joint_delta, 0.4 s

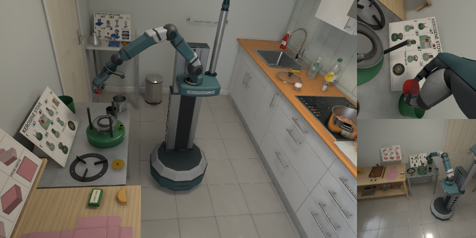R joints 73 34 86 18 -32, 250 -648 258, -26 -24 -94, 66 -75 1, 18, tips 15 23 124, 15 68 125, 6 45 63. Torso joints 706. Base. Camera 1567 -424 1070, -77 18 -61, 15 98 10

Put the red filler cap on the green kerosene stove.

R406425597481503485t501515496i503486496m500500500 B500500500
